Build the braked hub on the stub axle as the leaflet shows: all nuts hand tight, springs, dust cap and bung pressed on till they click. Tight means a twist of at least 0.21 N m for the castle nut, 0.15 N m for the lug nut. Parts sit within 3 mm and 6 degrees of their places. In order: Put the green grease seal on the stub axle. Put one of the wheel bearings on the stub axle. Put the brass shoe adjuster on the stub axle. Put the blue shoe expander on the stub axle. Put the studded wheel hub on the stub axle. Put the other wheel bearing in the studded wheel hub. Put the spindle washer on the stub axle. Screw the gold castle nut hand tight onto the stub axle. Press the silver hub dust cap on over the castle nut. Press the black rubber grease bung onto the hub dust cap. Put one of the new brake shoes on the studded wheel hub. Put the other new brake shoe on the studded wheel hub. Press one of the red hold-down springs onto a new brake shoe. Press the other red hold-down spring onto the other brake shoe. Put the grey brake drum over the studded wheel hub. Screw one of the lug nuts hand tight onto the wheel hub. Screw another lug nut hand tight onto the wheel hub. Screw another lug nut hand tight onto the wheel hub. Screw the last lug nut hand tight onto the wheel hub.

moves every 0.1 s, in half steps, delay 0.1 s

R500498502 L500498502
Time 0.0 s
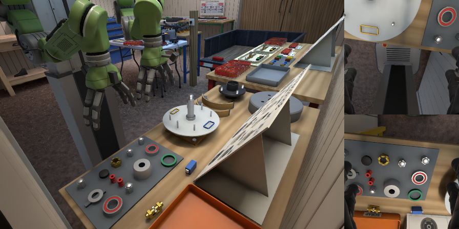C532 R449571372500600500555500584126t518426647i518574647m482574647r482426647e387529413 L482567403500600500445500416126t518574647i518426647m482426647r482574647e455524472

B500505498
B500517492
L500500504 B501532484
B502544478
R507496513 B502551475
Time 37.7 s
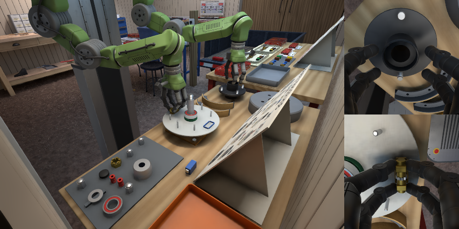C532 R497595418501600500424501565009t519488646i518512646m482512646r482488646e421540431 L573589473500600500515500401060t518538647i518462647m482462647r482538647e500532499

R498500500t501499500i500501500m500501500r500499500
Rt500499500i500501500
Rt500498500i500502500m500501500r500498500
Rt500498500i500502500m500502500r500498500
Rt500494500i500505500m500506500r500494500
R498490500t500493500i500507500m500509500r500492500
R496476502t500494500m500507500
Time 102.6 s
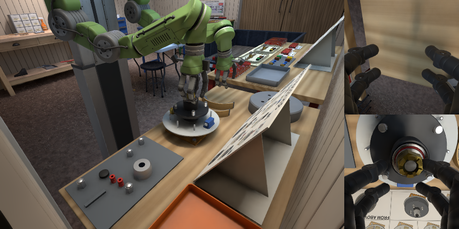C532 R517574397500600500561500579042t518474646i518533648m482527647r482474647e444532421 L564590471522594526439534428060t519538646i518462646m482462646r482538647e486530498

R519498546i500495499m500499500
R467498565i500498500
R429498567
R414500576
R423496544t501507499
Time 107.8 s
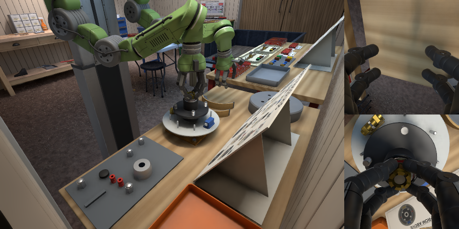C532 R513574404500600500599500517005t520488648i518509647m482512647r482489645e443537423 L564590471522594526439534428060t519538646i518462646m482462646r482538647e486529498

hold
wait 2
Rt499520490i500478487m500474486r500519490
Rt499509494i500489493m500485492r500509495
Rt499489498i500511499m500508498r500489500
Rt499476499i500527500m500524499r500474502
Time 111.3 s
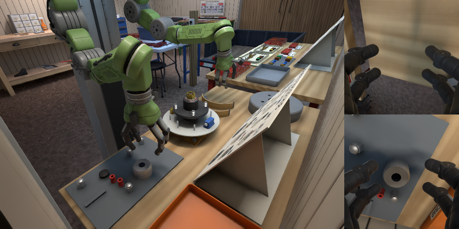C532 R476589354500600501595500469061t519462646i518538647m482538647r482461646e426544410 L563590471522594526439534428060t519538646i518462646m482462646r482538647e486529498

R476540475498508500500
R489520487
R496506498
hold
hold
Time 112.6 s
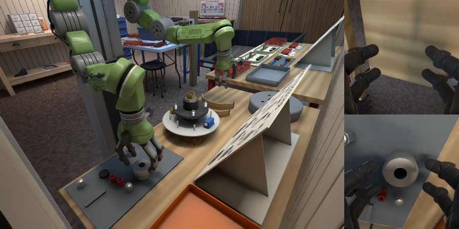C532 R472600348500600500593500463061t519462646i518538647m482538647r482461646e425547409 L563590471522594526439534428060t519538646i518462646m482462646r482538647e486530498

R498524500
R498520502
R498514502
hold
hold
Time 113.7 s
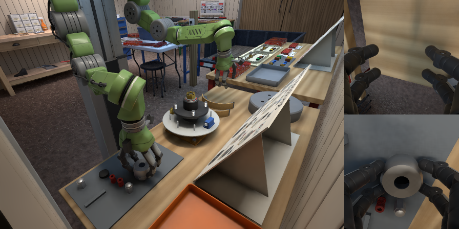C532 R471606348500600500593500463042t519471647i518529647m482529647r482471647e424549409 L563590471522594526439534428060t519538646i518462646m482462646r482538647e486530498

Rt500525490i500464484m500463484r500536484
R500494502t500527489i500462483m500461483r500539483
R501484506m500462483
R509464513i500464484
R518444524
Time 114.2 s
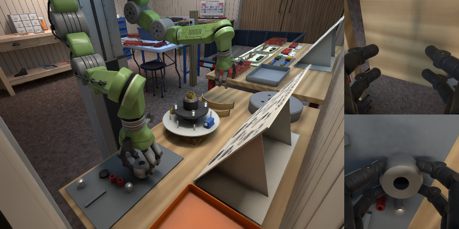C532 R471604348500600500593500463036t520474645i518526645m482527646r482472646e424548409 L563590471522594526439534428060t519538646i518462646m482462646r482538647e486530498

R526426537
R533416548
R539410552
R541410552
R541410554
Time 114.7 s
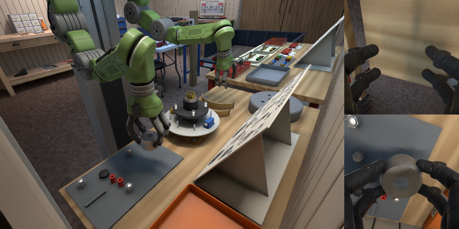C532 R479584359501600499593499463036t520474645i518526645m482527646r482472646e427545412 L563590471522594526439534428060t519538646i518462646m482462646r482538647e486530498

R542412557
R546420561
R551430568
R557446576
R560462583502500500500
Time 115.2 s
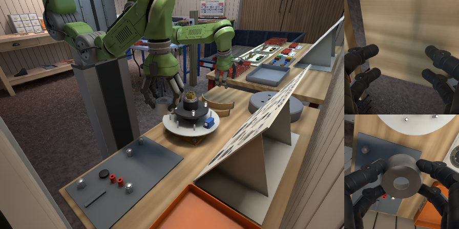C532 R491564375500600499593500463036t520474645i518526645m482527646r482472646e431531415 L563590471522594526439534428060t519538646i518462646m482462646r482538647e486530498

R563478587
R565490587
R562500583
R555504574
R542508559
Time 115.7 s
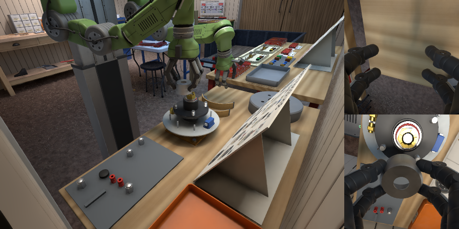C532 R507561396499600500593500463036t520474645i518526645m482527646r482472646e439526421 L564590471522594526439534428060t519538646i518462646m482462646r482538647e486530498

R526512541
R512512521
R503506508
hold
Rt498525490i501464484m501463483r501538483e490458501
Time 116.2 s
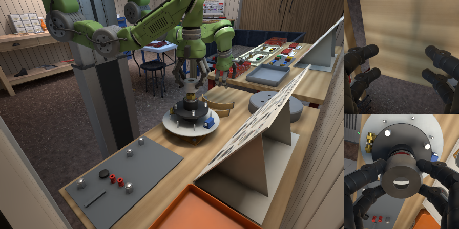C532 R513563404500600500593500463036t520474645i518526645m482527646r482472646e443528423 L564590471522594526439534428060t519538646i518462646m482462646r482538647e486530498

Ri501464484m501463483r501538483e490458501
Ri501464484m501463483r501538483
Ri501464484m501463483r501538483
R496498500i501464484m501462483r501538483
Ri501464484m501462483r501538483e490458501
Ri502464484m501462483r501538483
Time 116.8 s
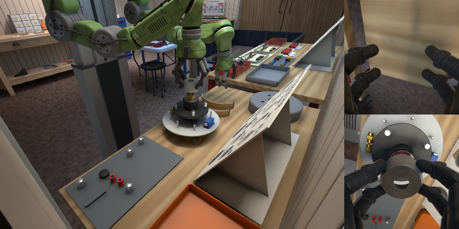C532 R513563404500600500593500463036t519474645i518526645m482527646r482472645e443528423 L564590471522594526439534428060t519538646i518462646m482462646r482538647e486530498

Ri502464484m502462483r502538483
Ri502464484m502462483r502538483
R498500500i502464484m502462483r502538483
R498504500i502464485m502462483r502538483
R498508500i502464485m502462483r502538483
R496514500i502464485m502462483r502538483
R498518500i502464484m502462483r502538483e498508500
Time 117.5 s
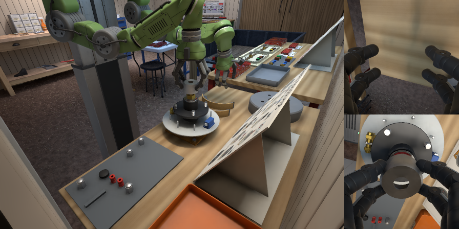C532 R513565404500600500593500463036t519474645i518526645m482527646r482472645e443529423 L564590471522594526439534428060t519538646i518462646m482462646r482538647e486530498

R498522500i502464484m502462483r502538483e498508502
R498524502i502464484m502462483r502538483e496508502
R496522502i502464484m502462483r502538483e496510502
R498518502i502464484m502462483r502538483e494506501
R498514500i502464484m502462483r502538483
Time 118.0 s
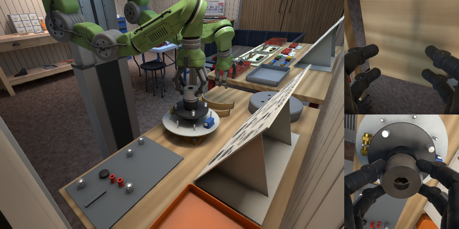C532 R513571404500600500593500463036t519474645i518526645m482527646r482472645e442532423 L564590471522594526439534428060t519538646i518462646m482462646r482538647e486530498

R498512500i502464484m502462483r502538483
R496510500i502464485m502462483r502538483
R496510500i502464484m502463483r502538483
R496512500i502464484m502462483r502538483
R496514500i502464484m502462483r502538483
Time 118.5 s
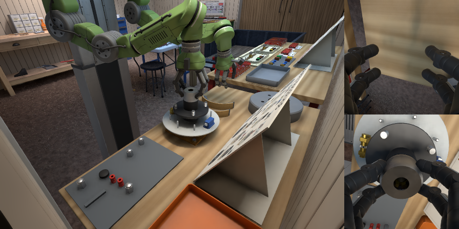C532 R513573404501600500593499463036t519474645i518526645m482527646r482472645e441533423 L563590471522594526439534428060t519538646i518462646m482462646r482538647e486530498

Ri502464484m502462483r502538483
Ri502464485m502463483r502538484
Ri502464485m502462483r502538484
Ri502464485m502463483r502538484
Rt499519493i502472490m502471489r502530489
R496508498t500507499i501490498m501489498r501511498
R496504498t500499500i500500501m500500501r500500501
Rt500499500i500501500m500501500r500499500
Rt500499500i500501500m500502500r500499500
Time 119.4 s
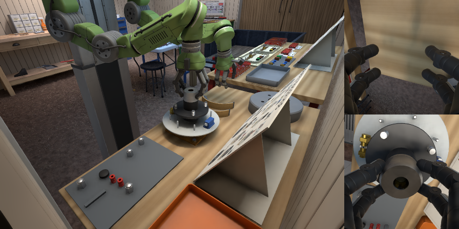C532 R513573404500600500593500463040t520472646i518528646m482528646r482470646e442533423 L564590471522594526439534428060t519538646i518462646m482462646r482538647e486530498

Rt500499499i500502499m500502499r500499499
R496498500t499495500i500506500m500506500r500495500
R496488500t499491500i500510500m500508500r500492500
R496476500500498500500t499491501r500494501
R488458495500494500500t499496501i500504501
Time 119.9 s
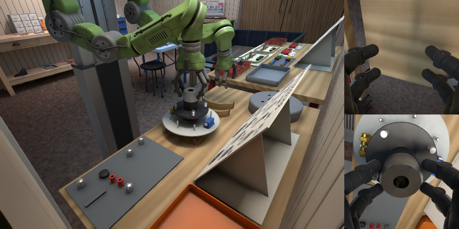C532 R513572403500600500593500463056t519464646i518536646m482535646r482464646e441533423 L564590471522594526439534428060t519538646i518462646m482462646r482538647e486530498

R475448485500492500500
R447458466500488500500
R419480445500484500500m500501501
R404494436500482502500
R402498432500482502500
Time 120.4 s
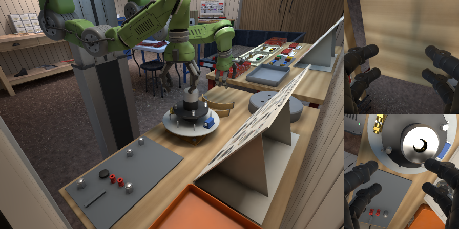C532 R501563395501600500596499473060t518462647i518538647m482538646r482462647e435527422 L564590471522594526439534428060t519538646i518462646m482462646r482538647e486530498

R404502432500482502500
R404508432500482502500
R406516436500482502500
R406528436500484502500e457492510 Le500502500
R412544441498484502500
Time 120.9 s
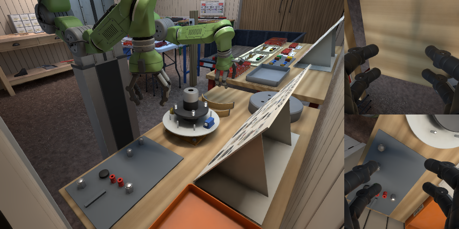C532 R479565379501600501599499487060t518462647i518538647m482538647r482462647e420527422 L563590471522594526439534428060t519538646i518462646m482462646r482538647e486530498

R415558443498482502500
R421570448498482502500
R427576448498482502500
R431580451498482502500
R430578453498482500500
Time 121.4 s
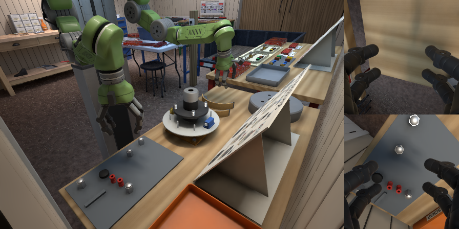C532 R457582363500600501600500504060t518462647i518538647m482538647r482462647e413531424 L563590471522594526439534428060t519538646i518462646m482462646r482538647e486530498

R430576455498484500500
R434572457498486500500
R449560467498488502500
R464542476498490502500
R481520488
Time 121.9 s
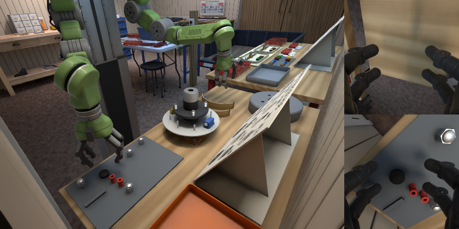C532 R442600352500600501599500517060t518462647i518538647m482538647r482462647e411537422 L563590471522594526439534428060t519538646i518462646m482462646r482538647e486530498

R492506497
hold
hold
hold
hold
hold
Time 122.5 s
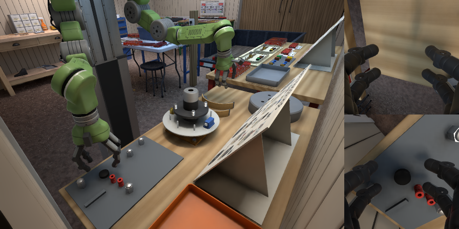C532 R440601351499600500598501519060t518462647i518538647m482538647r482462647e411538422 L563590471522594526439534428060t519538646i518462646m482462646r482538647e486530498

hold
R500512500500496498500t500505500i500495500m500495500r500505500
R500524500500492498500
R500530502t500505500i500495500m500495500r500505500
R500528502t500505500i500495500m500495500r500505500
R500522500t500502499i500496499m500497499r500503499
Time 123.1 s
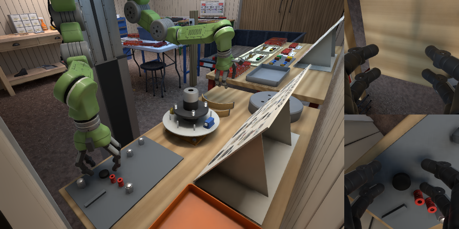C532 R441606350500600500598500522050t518467647i518533647m482533647r482467647e411539421 L563590471522594526439534428060t519538646i518462646m482462646r482538647e486530498

R500512500t500507499i500489498m500489498r500511498
R498506502t500502500i500497500m500497500r500503500
Rt500507499i500490498m500490498r500510498
Rt500499501i500503501m500503501r500497501
Ri500504501
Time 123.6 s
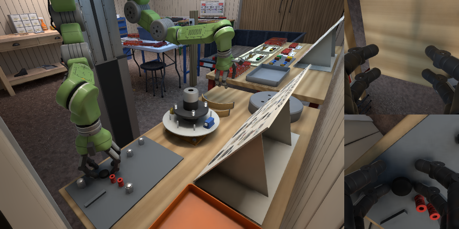C532 R441609350500600500598500522033t518474646i518523646m482524645r482476645e411540421 L563590471522594526439534428060t519538646i518462646m482462646r482538647e486530498

Ri500506501m500496501r500504501
R500500502m500500501r500509497
Rm500496501r500509498
Rm500491497r500509497
Rr500509497
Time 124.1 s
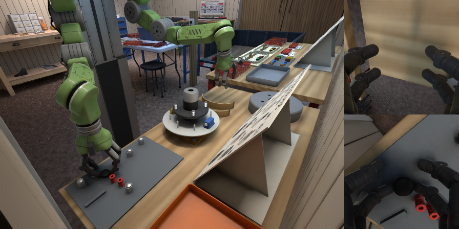C532 R441609350500600500598500522041t518472647i518529647m482524647r482481644e411540421 L563590471522594526439534428060t519538646i518462646m482462646r482538647e486530498

hold
Rm500493498
hold
Rt500499500
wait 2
R504488504
R511474507
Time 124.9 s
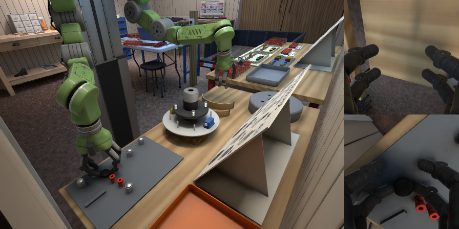C532 R441609350500600500598500522042t518471647i518529646m482522646r482482644e411540421 L563590471522594526439534428060t519538646i518462646m482462646r482538647e486530498

R531450513
R550432521
R565420529
R571416535
R573414538502502500500
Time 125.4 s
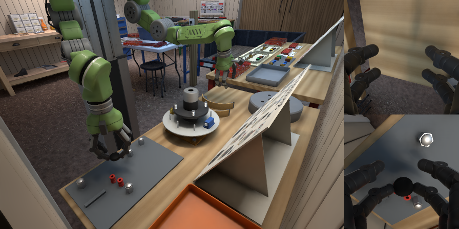C532 R452594356500600499598500522042t518471647i518529646m482522646r482482644e412537422 L563590471522594526439534428060t519538646i518462646m482462646r482538647e486530498

R574412540
R572412540
R572412544
R572414546
R573420552500502500500
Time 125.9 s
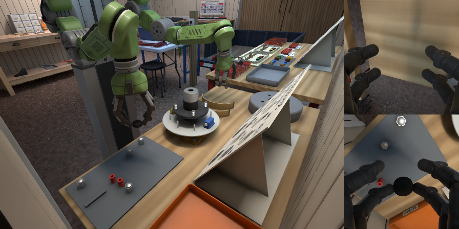C532 R471572366500600500598500521042t518471647i518529646m482522646r482482644e418529420 L563590471522594526439534428060t519538646i518462646m482462646r482538647e486530498

R578442558
R584464567
R587486575502500498500
R586500581
R582508585502502498500
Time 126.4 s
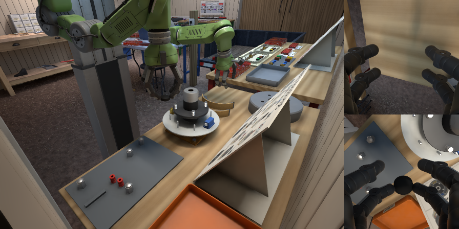C532 R492561383499600500598501520042t518471647i518529646m482522646r482482644e427523420 L564590471522594526439534428060t519538646i518462646m482462646r482538647e486530498

R578508586
R570508586
R558506578
R540504560
R526504541
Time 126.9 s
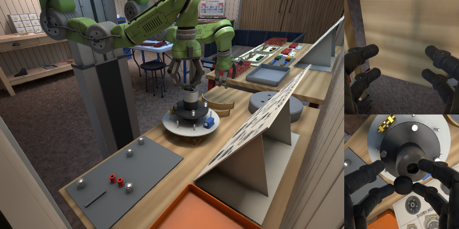C532 R509563404499600500598501519042t518471647i518529646m482522646r482482644e439525424 L564590471522594526439534428060t519538646i518462646m482462646r482538647e486530498

R512502521
hold
hold
hold
hold
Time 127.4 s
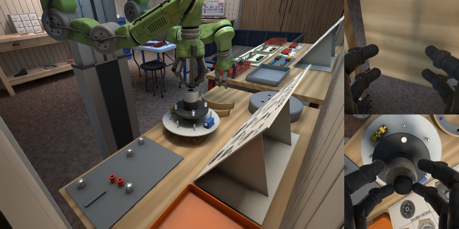C532 R512564408500600500598500519042t518471647i518529646m482522646r482482644e441526425 L564590471522594526439534428060t519538646i518462646m482462646r482538647e486530498

hold
R496498500
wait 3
R494500497498502500500
R492498497
hold
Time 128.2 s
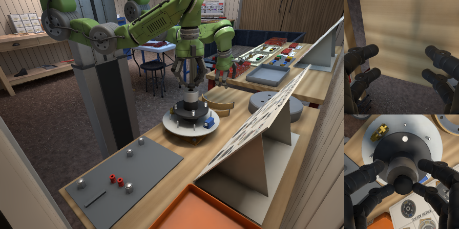C532 R511564408500600500598500518042t518471647i518529646m482522646r482482644e441526425 L564590471522594526439534428060t519538646i518462646m482462646r482538647e486530498

R496498500498500498500e496492502 Le502502498
R498506500e498496502
R498510502e500500502
R498510502500500500500
R498506500
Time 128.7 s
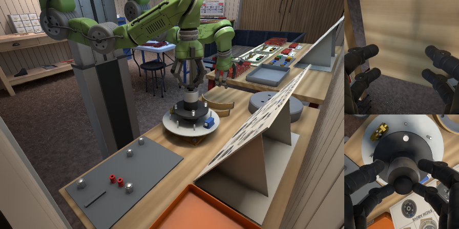C532 R511565408501600499598500518042t518471647i518529646m482522646r482482644e439526425 L564590471522594526439534428060t519538646i518462646m482462646r482538647e486531498

R498504500
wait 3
Rm500496499r500504499
Rm500499500r500501500
Rt500499500i500501500m500501500r500499500
Rt500498500i500502500m500502500r500498500
